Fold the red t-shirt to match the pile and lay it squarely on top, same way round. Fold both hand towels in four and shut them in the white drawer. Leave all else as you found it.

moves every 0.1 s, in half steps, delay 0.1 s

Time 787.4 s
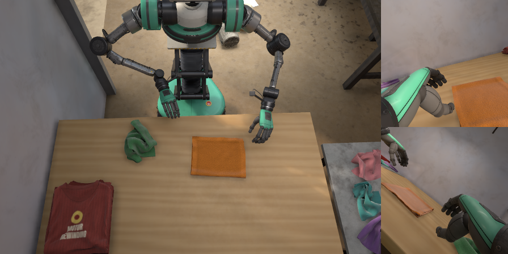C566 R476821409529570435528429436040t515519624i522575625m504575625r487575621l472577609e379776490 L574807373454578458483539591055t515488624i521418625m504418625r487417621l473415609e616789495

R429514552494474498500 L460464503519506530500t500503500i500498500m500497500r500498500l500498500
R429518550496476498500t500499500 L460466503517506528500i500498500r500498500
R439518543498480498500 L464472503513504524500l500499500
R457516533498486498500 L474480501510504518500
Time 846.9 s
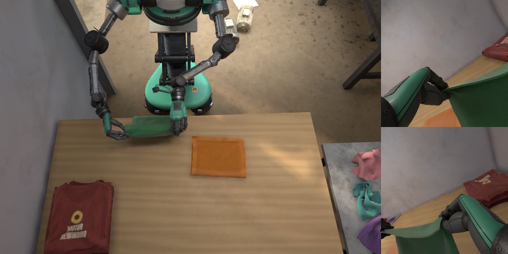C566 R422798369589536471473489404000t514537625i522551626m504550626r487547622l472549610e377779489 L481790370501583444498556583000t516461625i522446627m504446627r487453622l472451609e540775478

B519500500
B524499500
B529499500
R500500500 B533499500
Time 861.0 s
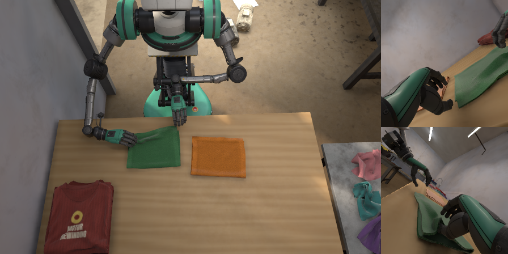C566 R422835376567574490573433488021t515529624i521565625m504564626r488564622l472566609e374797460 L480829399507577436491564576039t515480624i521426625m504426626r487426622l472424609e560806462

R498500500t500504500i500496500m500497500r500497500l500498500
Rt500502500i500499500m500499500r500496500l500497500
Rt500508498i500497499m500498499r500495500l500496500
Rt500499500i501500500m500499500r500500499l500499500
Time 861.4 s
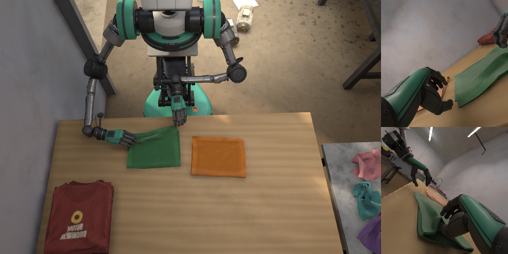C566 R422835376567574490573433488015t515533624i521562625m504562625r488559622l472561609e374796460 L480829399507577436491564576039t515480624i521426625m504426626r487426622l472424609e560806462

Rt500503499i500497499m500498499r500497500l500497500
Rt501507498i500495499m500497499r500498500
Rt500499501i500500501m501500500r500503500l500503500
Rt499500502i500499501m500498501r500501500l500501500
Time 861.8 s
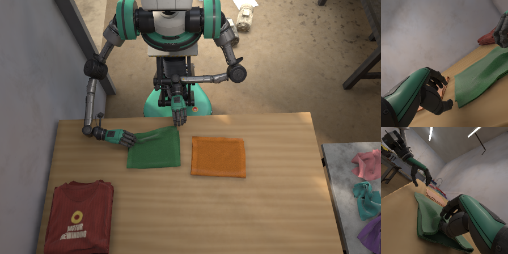C566 R422835376567574490573433488007t516537623i521559625m504559625r488558622l472560609e374796460 L480829399507577436491564576039t515480624i521426625m504426626r487426622l472424609e560806462

Rt499497501i500502500m500501500r500498500l500498500
Rt500505499i499497499m500497500r500494500l500494500
Rt500502500i500499500m500499500r500498500l500498500
R498500500t501506499i500497500m500498500r500498500l500498500
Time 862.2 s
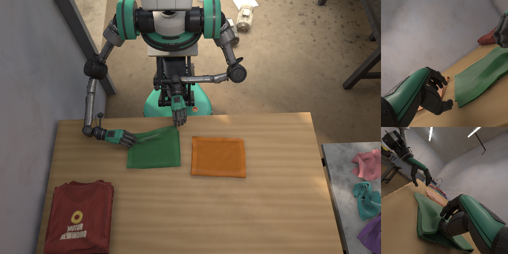C566 R422835376567574490573433488006t515537624i521558625m504558625r488555622l472557609e374796460 L480829399507577436491564576039t515480624i521426625m504426626r487426622l472424609e560806462

R498502500t500502501i500498501m500496500r500495500l500495500
Rt500503500i500496500m500495500
Rt500503500i500495500m500495500r500494500l501495500
Rt500505500i500494500m500495500r500496500l501496500
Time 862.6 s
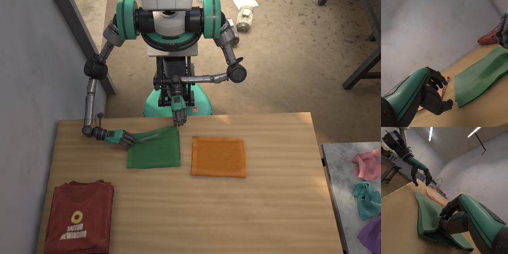C566 R422835376567574490573433488001t515539624i521555626m504554625r487550622l472552609e374796460 L480829399507577436491564576039t515480624i521426625m504426626r487426622l472424609e560806462

Ri500494500m500495500
Rt500506499i500492498m500494499
Rt500508498i499493498m500497499
Rt501515495i499492497m501496497
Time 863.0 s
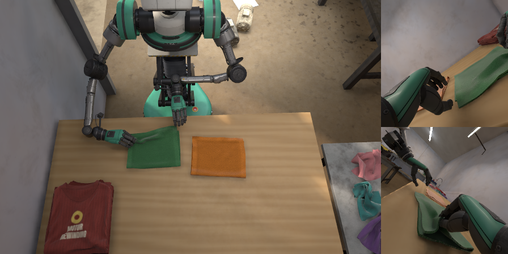C566 R422835376567574490573433488000t515538626i522552626m504551626r487547622l473549609e374796460 L480829399507577436491564576039t515480624i521426625m504426626r487426622l472424609e560806462

Rt501520493i499489496m501495497
Rt501520493
R498498502
R498494500 L496498502498502500500
R500488496 L492500504498504500500
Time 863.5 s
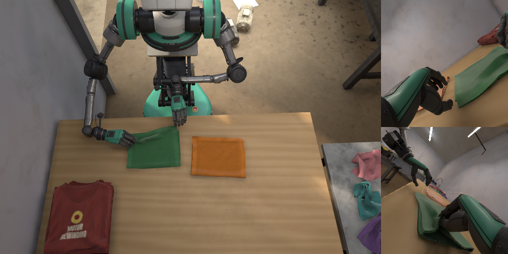C566 R422835376567574490573433488000t516540625i522553626m504551626r487547622l473549609e374796460 L480829399507577436492564576039t515480624i521426625m504426626r487426622l472424609e560806462

R502480490 L486500506498508500500
R502476486500500502500 L482502508498510500500
R500474484 L480504508496510498500
R500474484 L478504506496508498500
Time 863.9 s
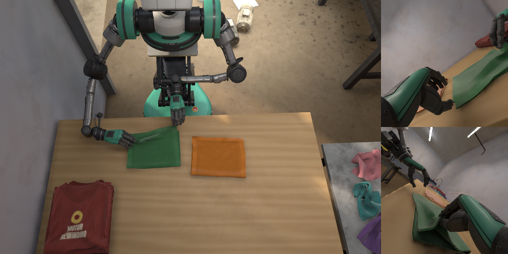C566 R422831374566574490573433488000t516540625i523553626m504551626r487547622l473549609e375795458 L477829401503576435496565575039t515480624i521426625m504426626r487426622l472424609e559806462

R500476482498500500500 L478504504
R500476482498502498500 L476504503498504500500e484502492
R500476480498504498500 L476506503e480502492
R500478480500506498500 L476506501e478504492
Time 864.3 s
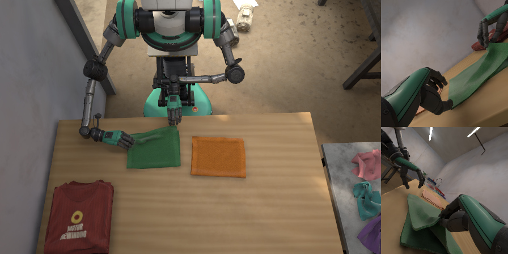C566 R422826370567574489573433488000t516540625i523553626m504551626r487547622l473549609e376793455 L471831401502574433499567574039t515480624i521426625m504426626r487426622l472424609e556807461

R502478478500506498500 L478506502
R502480480500504498500 L478508502
R502478478498504498500 L478508500
R502480478498504498500 L476508499
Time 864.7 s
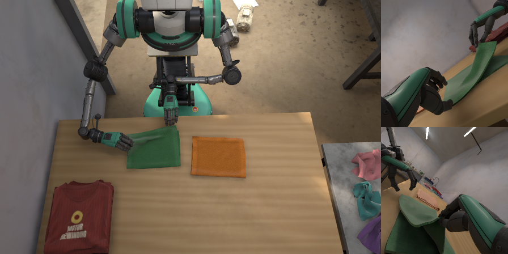C566 R422822365567573486572432486000t516540625i523553626m504551626r487547622l473549609e377791453 L467832401502574433499567574039t515480624i521426625m504426626r487426622l472424609e552808460

R502484482500504498500 L480506500
R500488486 L486504502
R500494492500502500500 L494504502
hold
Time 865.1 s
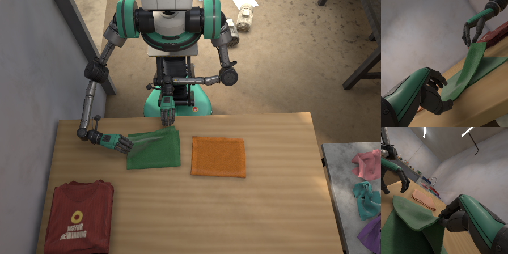C566 R422820362568572485571431484000t516540625i523553626m504551626r487547622l473549609e379790451 L464833401502574433499567574039t515480624i521426625m504426626r487426622l472424609e549809460

hold
L500498500
hold
R500498502502502498500 L498498500500498502500t500501500i500499500m500499500r500499500l500499500
R500498500506504496500 L494496500
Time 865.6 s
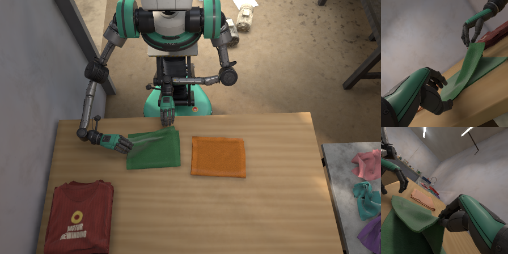C566 R423819362568572485570431484000t516540625i523553626m504551626r487547622l473549609e379790451 L464833401502574433499567574039t515480624i521426625m504426626r487426622l472424609e548809460

R500496500510508492500 L490496498500496500500t500502500i500498500m500498499r500497500l500497500
R502496500514512490500 L486494496500494500500t500502500
R502496500518516488500 L482494494500492500500t500503500i500497500m500497500r500497500l500497500
R500494498520516486500e484506518 L478492494500492500500
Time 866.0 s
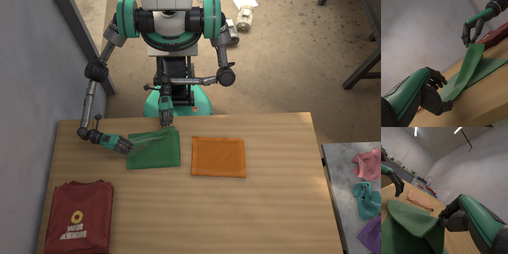C566 R423819362571569486564429472000t516540625i523553626m504551626r487547622l473549609e377792454 L461833401504574433496567574044t515483624i521424625m504424625r487423622l472421609e544810459

R500494498520516486500 L478494492500494500500t500503500i500497500m500497500r500498500l500498500
R500494498518516488500 L478494490500494500500
R502494500518516488500 L478496488500494500500t500503500i500498500m500498500r500498500l501498500
R502494500518516486500 L474496487500492500500m500498500e462498489
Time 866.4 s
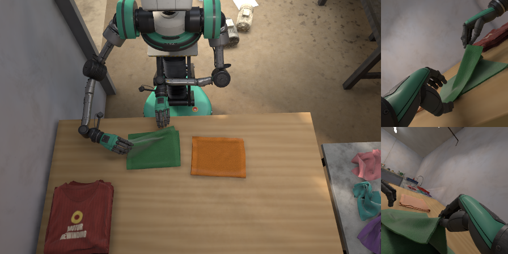C566 R423817362575565487554428456000t516540625i523553626m504551626r487547622l473549609e374794457 L457832399507574433492567574050t515486624i521421625m504421625r487421622l472418609e537811458

R502496500520516486500 L474498487500492502500t500503500i500498500m500498500r500497500l500497500e460496491
R502494498520514486500 L472500485500492500500t500502500l500498500
R502492498518514488500 L472500483500492500500t500502500i500497500m500498500r500497500l500498500
R502494500518516488500 L472500481500492500500i500498500
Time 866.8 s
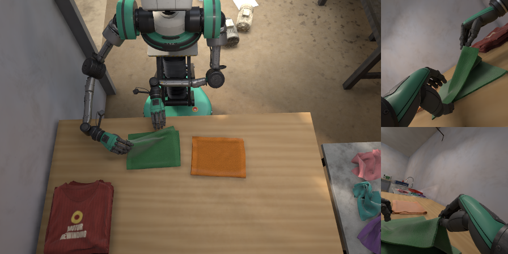C566 R424816361579560487543431441000t516540625i523553626m504551626r487547622l473549609e372795461 L451832395511574434488567573055t515488624i521418625m504419625r487418622l472415609e529811457

R502494500520516488500 L472500479500490500500t500502500i500498500m500497500r501498500l500498500
R502494500520516488500e494512520 L470500477500490500500
R502494498518516488500 L469502475500492500500t500502500i500498500m500498500r500498500l500498500
R504494498518516488500 L467502473500492500500
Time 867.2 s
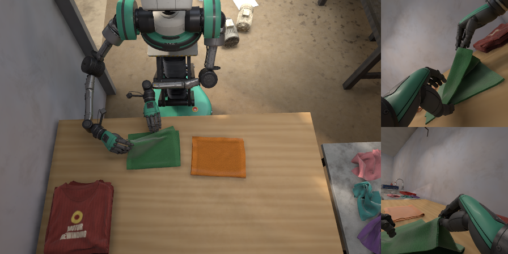C566 R424815361582555486530437428000t516540625i523553626m504551626r487547622l473549609e370797465 L446832391515574435483567572059t515490624i521416625m504416625r488415622l472413609e519810457

R504494498516514488500 L470502477500492500500t500502500i500498500m500499500
R502496500514510490500 L476502483e464484489
R500498500508506494500 L486502490500498502500e480486488
L494500494
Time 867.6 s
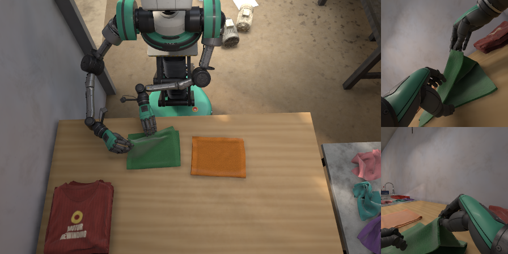C566 R424814361584551484520442421000t516540625i523553626m504551626r487547622l473549609e369797468 L441832387517574435480567572062t515492624i521415625m504415625r487415622l472412609e512807455

R502498500
hold
hold
hold
hold
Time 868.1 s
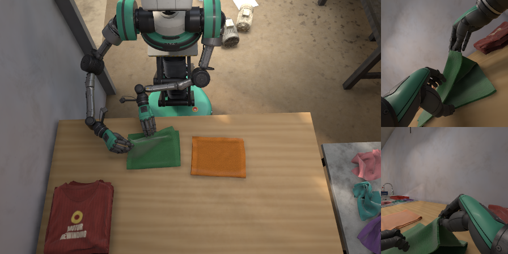C566 R425814361584551484520442421000t516540625i523553626m504551626r487547622l473549609e369797468 L441832387517574435480567572062t515492624i521415625m504415625r487415622l472412609e511807455

hold
L500500496
L500500488
L500500480
L501500476500500498500
L503500474e494488490
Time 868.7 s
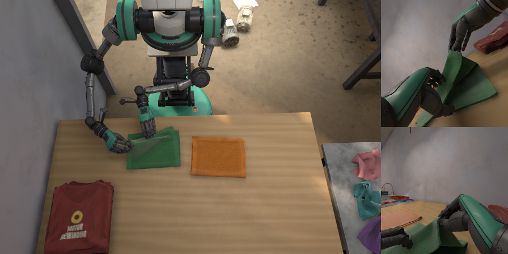C566 R425814361584551484520442421000t516540625i523553626m504551626r487547622l473549609e369797468 L441833383517574435480567572062t515492624i521415625m504415625r487415622l472412609e511806455

L503500474e496484484
L503500474e496482484
L501500476e496484486
L503498474e496486488
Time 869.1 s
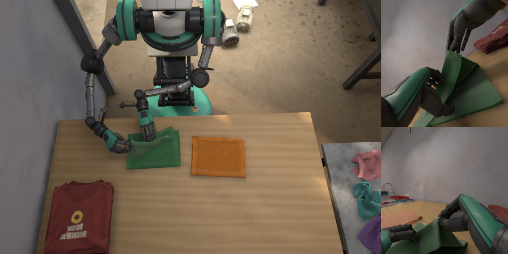C566 R425814361584551484520442421000t516540625i523553626m504551626r487547622l473549609e369797468 L441833378518574435481567572062t515492624i521415625m504415625r487415622l472412609e510802452

L505500474
L509500474
L513500476
L516500478
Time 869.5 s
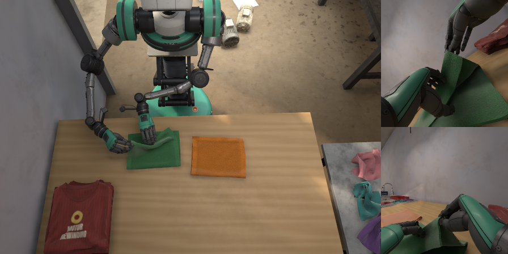C566 R425814361584551484520442421000t516540625i523553626m504551626r487547622l473549609e369798468 L443833373518574435481567572062t515492624i521415625m504415625r487415622l472412609e510801450

L518500482
L522500492
L524500503
L526500509
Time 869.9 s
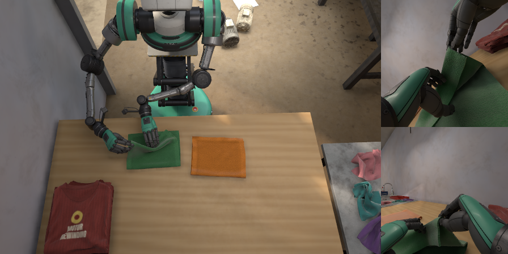C566 R425814361584551484520442421000t516540625i523553626m504551626r487547622l473549609e369797468 L447833371518574435481567572062t515492624i521415625m504415625r487415622l472412609e514802450

L526498513t500499500i500501500
L526498513
L524500515r500502500l500502500
L522500514r500501500l500501500
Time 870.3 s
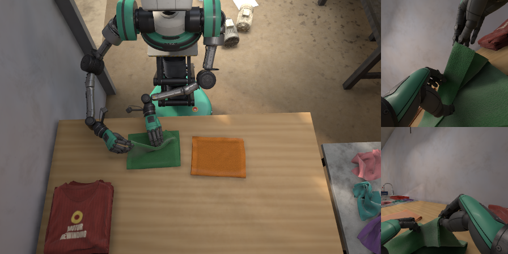C566 R425814361584551484520442421000t516540625i523553626m504551626r487547622l473549609e369797468 L452833374517574435481567572061t515491624i521415625m504415625r487415622l472413610e520803450

L522498514t500499500r500502500l500501500
L524498513m500501500r500500499e526500499
L524498513m501500500r500501500e526500499
L526500513i500501500m500501500r500499500e526500499
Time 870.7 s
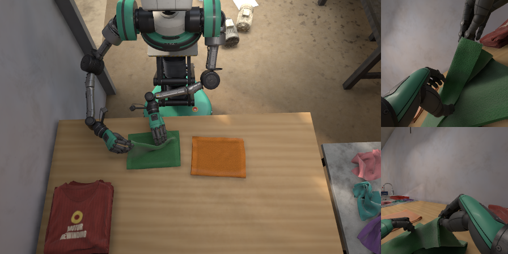C566 R425814361584551484520442421000t516540625i523553626m504551626r487547622l473549609e369797468 L456833376517574435480567572060t515491624i521415625m504415625r487416621l472414610e525804450

L526500515r500501500l500501500
L524498515t501495500i500503500m500501500r500505500l500505500
L522498512t500499500i500501500m500501500r500501500l500500499
L518498510r500499500
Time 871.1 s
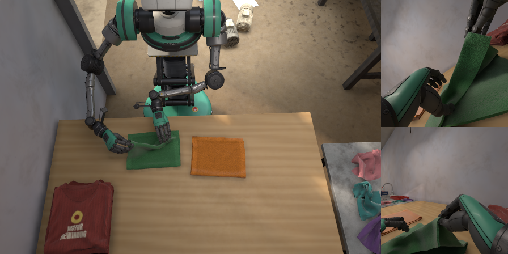C566 R425814361584551484520442421000t516540625i523553626m504551626r487547622l473549609e369797468 L461833379517574435481567572056t515488624i521417625m504416625r487419622l472417609e531804451

L516498508l500497500
hold
hold
hold
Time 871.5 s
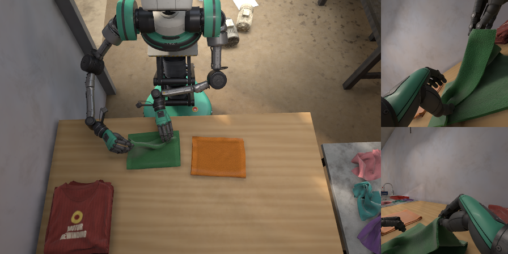C566 R425814361584551484520442421000t516540625i523553626m504551626r487547622l473549609e369797468 L463833380518574435481567572057t515489624i521417625m504417625r487417622l472414609e533805451

hold
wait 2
L500492504504500500500m500501500
L502484506508502502500t500499500m501500500r500501500l500502500
L504472508514504504500i500501500m500501500l500501500
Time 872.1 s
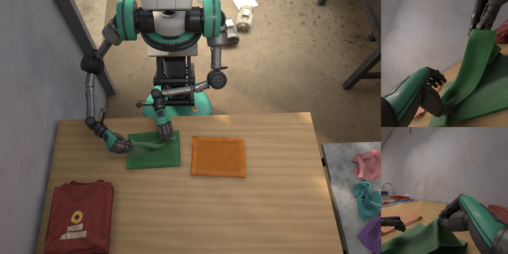C566 R425814361584551484520442421000t516540625i523553626m504551626r487547622l473549609e369797468 L463831381517576437480565573057t515489624i521417625m504417625r487417622l472415609e533805451

L506468508522506504500t500498500i500502500m500502500l500501500
L510472504526506505500t500495500m500501500r500505500l500505500
L514484498528506505500t500498500i500502500m500502500r500501500l500501500
L518494492528508507500t500496500i500502500r500505500l500505500
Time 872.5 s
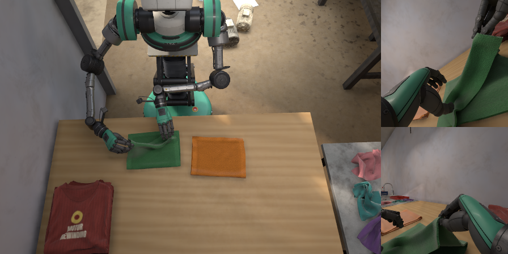C566 R425814361584551484520442421000t516540625i523553626m504551626r487547622l473549609e369797468 L465827382512586450481551584052t515486624i521419625m504418625r487420622l472419610e537803450

L522498486528508507500t500501500m500502500r500499500l500499500e526488495
L524502483528508505500t500501500r500499500e526486493
L526502481528508505500t500501500e524486493
L522504480528510505500
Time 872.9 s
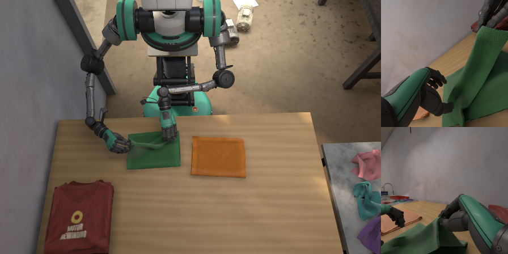C566 R425814361584551484520442421000t516540625i523553626m504551626r487547622l473549609e369798468 L470828379506595470485531594050t515486624i521421625m504420625r487420622l472418610e542801449

L518506482526508505500
L510516488526506505500
L506526492524504505500
L502528496518504502500
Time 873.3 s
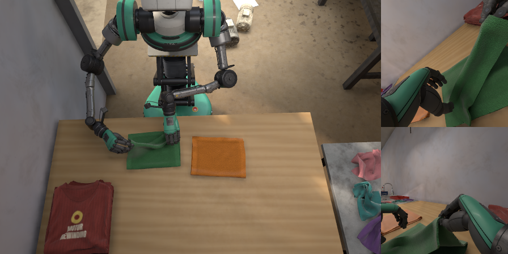C566 R425814361584551484520442421000t516540625i523553626m504551626r487547622l473549609e368798468 L472832377502599486488514598050t515486624i521421625m504420625r487420622l472418610e543800448

L500522498510502502500
L500512500506502500500
hold
L500500500500500500500
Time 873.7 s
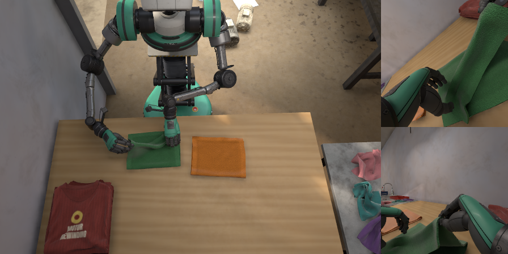C566 R425814361584551484520442421000t516540625i523553626m504551626r487547622l473549609e368798468 L472834377502600490490510599050t515486624i521421625m504420625r487420622l472418610e543800448

L500500500
hold
L500500500m500501500r500501500l500501500
L500504500502500500500
L500508500504500500500t500497500i500501500
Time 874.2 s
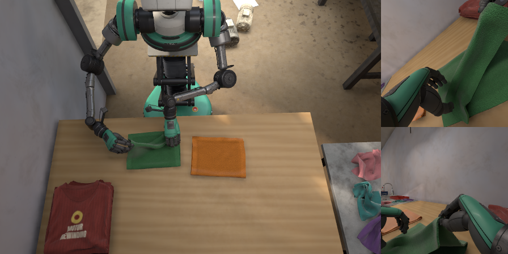C566 R425814361584551484520442421000t516540625i523553626m504551626r487547622l473549609e368798468 L472834377501600490489510599050t515486624i521421625m504421625r487421622l472419610e543800448

L502512500504500500500t500499500
L502512498506500502500t500497500i500501500m500501500r500501500l500501500
L502514498506500502500t500499500i500501500
L500512498506500502500
